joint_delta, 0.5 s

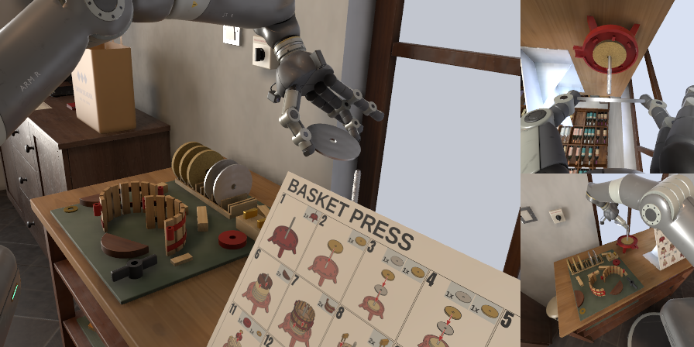R joints -46 50 -20 50 -57 106 -24, 698 273 1049, 26 -57 -78, 91 42 0, 106, tips 0 -60 176, 30 126 155, 0 69 178, -30 126 156. Torso joints 671. Base. Camera 345 -508 1316, 25 89 -38, 97 -26 3

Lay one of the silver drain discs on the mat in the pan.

R460552430565393428590485t500518499i500500500m500477502r500500500 B500500500
